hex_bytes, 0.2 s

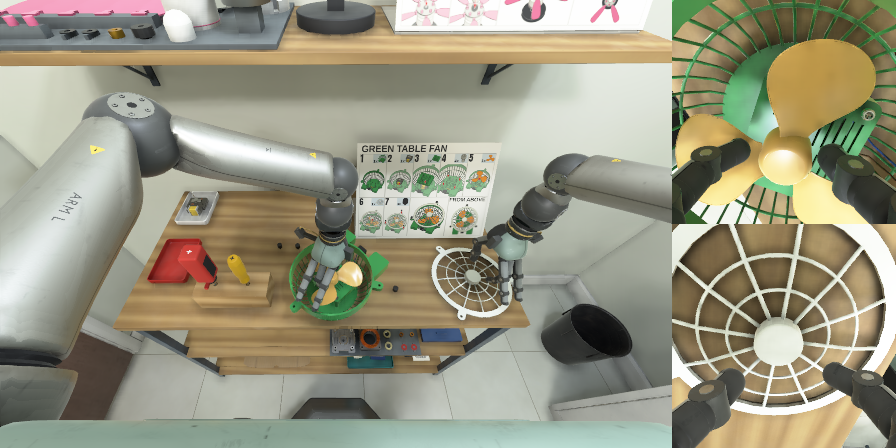R 397 617 359, -15 99 -8, 28 -3 -96, 50, tips 0 -35 145, 23 102 130, 0 33 147, -23 103 129. L -18 607 334, -6 99 -8, 51 10 86, 43, tips 0 31 145, 23 -102 129, 0 -30 147, -23 -103 129. Base. Head 0 50. Camera 695, 0 77 64, 100 0 0

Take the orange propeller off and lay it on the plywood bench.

8008008008008008009B68008008008008008008008008008008008008048067FF800800800AB88007E6800800800800800815801800800800800800800800800
